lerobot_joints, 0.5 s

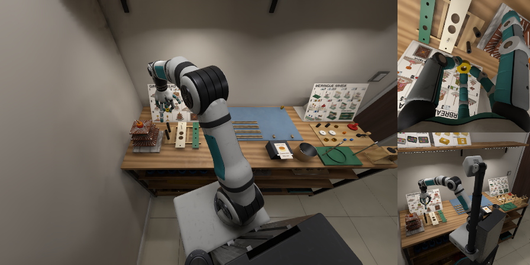R joints -12 33 79 -1 68 -28, 669 125 1126, 2 -1 -100, 76 65 1, 22, tips 0 -18 146, 94 -30 144, 12 16 146, -11 15 147, -89 -29 145. Torso joints 746. Base. Camera 14 162 1685, 58 -22 -78, -35 -94 0
{"j1.pos": -11.8, "j2.pos": 32.7, "j3.pos": 78.5, "j4.pos": -1.0, "j5.pos": 67.7, "j6.pos": -28.2, "grip.pos": 14, "thumb_x.pos": 0.0, "thumb_y.pos": -18.5, "thumb_z.pos": 146.4, "index_x.pos": 93.6, "index_y.pos": -30.5, "index_z.pos": 143.7, "middle_x.pos": 11.6, "middle_y.pos": 15.8, "middle_z.pos": 146.3, "ring_x.pos": -11.4, "ring_y.pos": 15.5, "ring_z.pos": 146.5, "little_x.pos": -88.8, "little_y.pos": -28.8, "little_z.pos": 145.1, "t1.pos": 745.6, "forward.pos": 0.0, "left.pos": 0.0, "turn_left.pos": 0.0}

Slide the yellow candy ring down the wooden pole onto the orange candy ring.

{"j1.pos": -14.7, "j2.pos": 32.9, "j3.pos": 74.0, "j4.pos": -1.0, "j5.pos": 72.1, "j6.pos": -29.1, "grip.pos": 5, "thumb_x.pos": 0.0, "thumb_y.pos": -5.5, "thumb_z.pos": 139.3, "index_x.pos": 93.4, "index_y.pos": -30.4, "index_z.pos": 143.8, "middle_x.pos": 5.6, "middle_y.pos": 6.7, "middle_z.pos": 141.2, "ring_x.pos": -5.2, "ring_y.pos": 4.7, "ring_z.pos": 140.5, "little_x.pos": -89.6, "little_y.pos": -28.7, "little_z.pos": 145.2, "t1.pos": 745.6, "forward.pos": 0.1, "left.pos": 0.2, "turn_left.pos": 0.0}
